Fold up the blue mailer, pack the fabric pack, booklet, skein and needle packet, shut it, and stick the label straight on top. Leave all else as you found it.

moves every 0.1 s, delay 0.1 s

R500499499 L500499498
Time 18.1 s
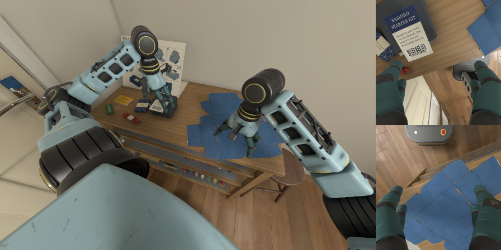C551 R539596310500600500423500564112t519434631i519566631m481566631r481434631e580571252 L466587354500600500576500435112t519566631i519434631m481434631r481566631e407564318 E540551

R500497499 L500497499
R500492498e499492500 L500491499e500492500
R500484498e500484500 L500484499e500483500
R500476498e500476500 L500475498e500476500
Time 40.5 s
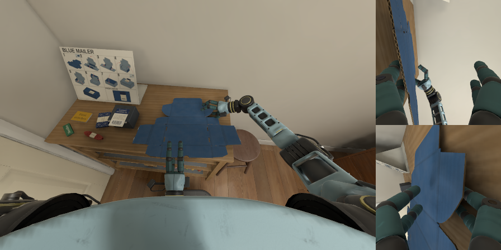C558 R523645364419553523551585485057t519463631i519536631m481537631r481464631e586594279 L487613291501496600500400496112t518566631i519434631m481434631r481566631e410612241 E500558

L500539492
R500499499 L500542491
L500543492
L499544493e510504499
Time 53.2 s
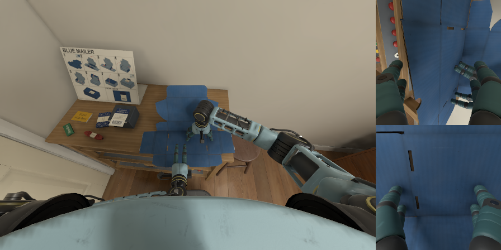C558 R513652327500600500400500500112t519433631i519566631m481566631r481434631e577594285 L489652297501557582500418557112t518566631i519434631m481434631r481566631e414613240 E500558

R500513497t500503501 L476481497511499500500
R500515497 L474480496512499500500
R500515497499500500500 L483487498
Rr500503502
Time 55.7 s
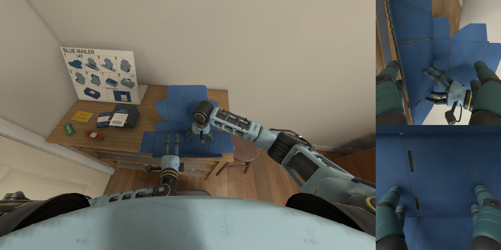C558 R513652327500600501400500499112t518433631i519567631m481567631r481434631e577594286 L481629304500547588500412547112t518566631i519430630m481431630r481566631e407610243 E500558

L500500531i500508503m500508503
Rm500496502 L500506531i500507503m500508503
Rt500508503i500495502 L500513529i500506502
Rr500507502 L499517526
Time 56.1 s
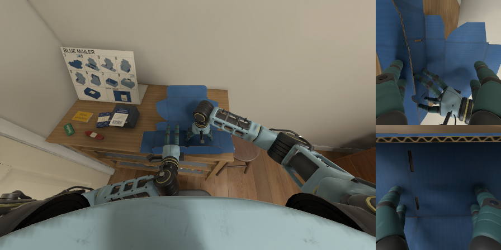C558 R513652327500600501400500499112t518433631i519567631m481567631r481433631e577594286 L482630313500547588500412547112t518566631i519435632m481435632r481566631e408610248 E500558

Rm500495502 L499514518
hold
Li500502501m500503501
Ri500494502m500495501
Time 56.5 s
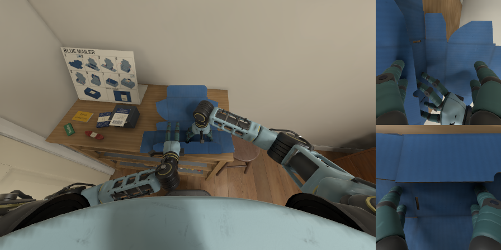C558 R513652328500600501400500500112t518433631i519567631m481567631r481434631e577594286 L481632317500548588499412548112t518566631i519437632m481437632r481566631e408610250 E500558

Lm500501500
Li500501500
Rt501508502m500495502 Li500499500
Lm500500501
Li500499500m500499500
Rt501508503r500507503 L499504504
Ri500493503 L500497495i500499499
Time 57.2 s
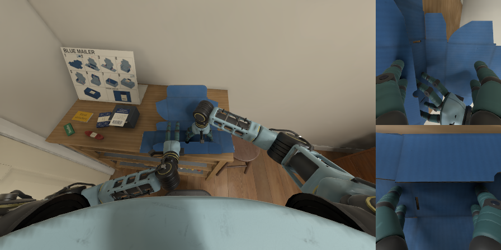C558 R513652328500600501400500499112t519434631i519567631m481567631r481434631e577594286 L481632317500549587500413549112t518566631i519436632m481436632r481566631e408610250 E500558

Rm500494503 L500490484i500498499
Rt500509503 L499489473m500499499
Rt500509503 L498492466m500499499
Rm500494502r500508502 L495498464m500499499
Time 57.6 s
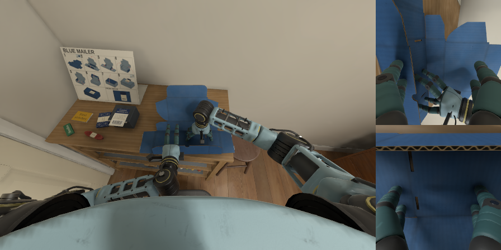C558 R513652327500600501400500499112t519434631i519567631m481567631r481433631e577594286 L481628308500547588500412547112t518566631i519434631m481435631r481566631e407610245 E500558

L490505466500499499500t500504498i500496498m500495498r500504498e486493485
L477523479495497494500
Ri500492503m500493502r500508503 L464541495489495487500t500505497i500495497m500494497r500505497
L451549506484492482500t500505497i500495497m500495497r500505497
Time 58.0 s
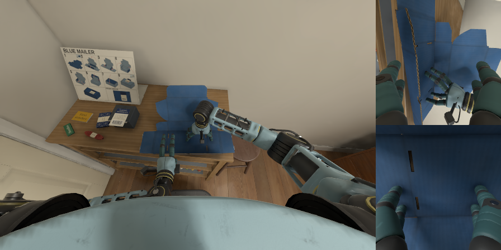C558 R513652327500600501400500499112t519434631i519567631m481567631r481434631e577594286 L476632300501549587495413549112t518570629i519431630m481431630r481569630e402608241 E500558

L444546509481490479500t500504497i500495497m500495497r500505497
L439536508479487477500t500506496i500493496m500494496r500506496
L435527508477484476500i500494496m500495496r500505496
Rm500493503 L432516507475480474500t500507495i500493495m500493495r500507495
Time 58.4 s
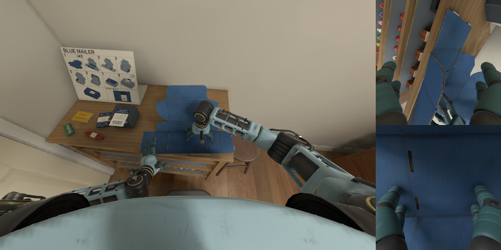C558 R513652327500600501400500499112t519434631i519567631m481566631r481434631e577594286 L454649302506569572462435566112t518577625i519424625m481424625r481576625e381588240 E500558

Rt500509504i500492503 L431507506473475472500i500495496
L435497505471469472500t500508495i500492495m500492495r500508495
L444490505471465473500
L457485506473462475500t500508496i500491495m500491495r500509495
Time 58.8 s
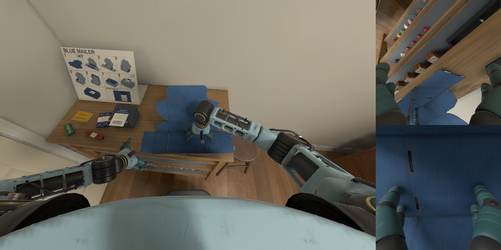C558 R513652327500600500400500499112t519433631i519566631m481566631r481433631e577594286 L433651303512585551428472564112t518584620i519417621m481417621r481583621e372567242 E500558

Rt500510503 L469484507475461477500t500506497i500494496m500493496r500507496
L481485508477460478500t500508494i500492494m500491494r500509494
Rr500509504 L490487510478459479500
Rt500510504 L499490512478458480500t500503497
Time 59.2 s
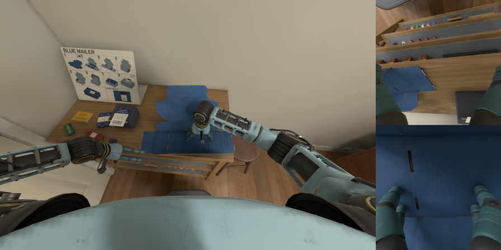C558 R513652327500600500400500499112t519433631i519566631m481566631r481433631e577594286 L422645305519594530403514517112t518594614i519407614m481406614r481593614e370549243 E500558

Rt500511503i500492502 L506493514478457480500
Rr500510503 L513496516478457480500
L518499519477458479500
Ri500492503 L522502521475459478500
